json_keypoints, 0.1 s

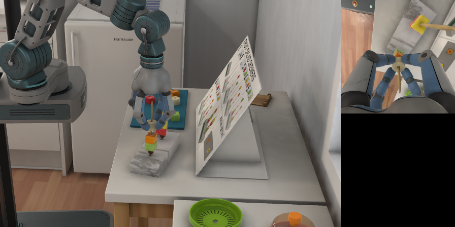R 381 -356 138, -1 0 -100, 81 -59 -1, 26, tips 0 -21 157, 23 0 157, 0 24 157, -22 0 157. Base. Camera 337 -1705 810, 6 90 -43, 100 -6 2
{"arm": {"points": [382.2, -356.0, 257.9, 362.6, -342.8, 138.1, 399.7, -369.8, 137.8], "thumb": [0.0, -21.3, 157.1], "index": [23.1, 0.0, 156.9], "middle": [0.0, 23.6, 156.8], "ring": [-22.0, 0.0, 156.9]}, "base": [0.0, 0.0, 0.000]}

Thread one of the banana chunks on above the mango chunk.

{"arm": {"points": [380.0, -356.2, 242.8, 367.7, -347.4, 122.8, 392.8, -365.4, 122.9], "thumb": [0.0, -17.3, 154.8], "index": [17.0, 0.0, 153.8], "middle": [0.0, 16.7, 153.8], "ring": [-15.8, 0.0, 154.2]}}
